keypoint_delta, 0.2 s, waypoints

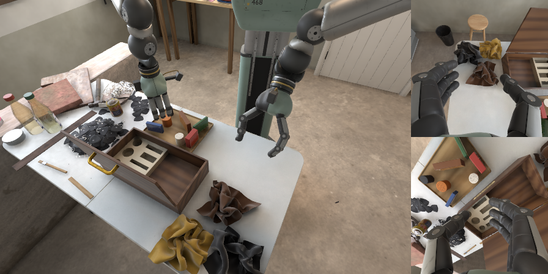R -181 498 585, 0 100 2, 38 1 -93, 37, tips 0 -28 145, 23 26 147, 0 26 147, -23 26 147. L 116 450 379, -41 70 -58, -82 0 57, 79, tips 0 49 145, 23 -48 146, 0 -47 147, -23 -48 146. Base. Camera 729, -3 74 67, 100 4 0

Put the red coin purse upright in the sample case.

R524531508496501491506500506t500500500i500500500m500500500r500500500 L500500500497500502504500497t500500500i500500500m500500500r500500500 B500500500
